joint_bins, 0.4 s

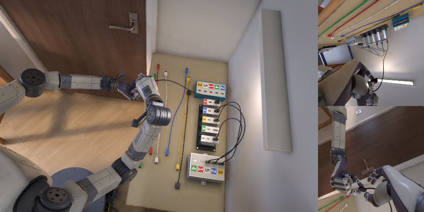R joints 38 13 10 102 58 -87 -60, 635 -213 1080, 60 20 -77, 29 85 45, 30, tips 15 24 124, 24 70 125, 6 69 125, -10 40 66, -22 40 59. L joints 71 -1 -108 42 47 54 -115, 657 -193 1030, 35 -57 75, 23 82 52, 0, tips 15 -38 124, 16 -58 125, 7 -46 62, -10 -43 56, -22 -42 51. Torso joints 703. Base. Camera 207 -480 2000, 37 17 -91, 50 -86 4

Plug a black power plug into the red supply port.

125 125 127 124 128 135 122 80 128 128 128 128 128 128 128 128 128 128 128 128 128 128 128 128 128 128 128 128 128 128 0 128 128 128 128 128 128 128 128 128 128 128 128 128 128 128 128 128 128 128
